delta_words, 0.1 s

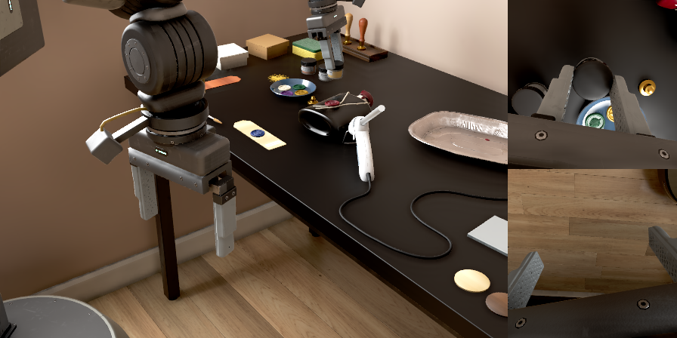R -87 419 605, 0 100 0, -78 0 62, 110. L 183 536 1450, 22 97 -14, -53 0 -85, 39. Camera 614, -1 50 87, 100 2 0

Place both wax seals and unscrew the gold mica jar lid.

R right 3 down 2 away 13 ccw 23 L left 11 up 9 near 22 cw 11 close 9
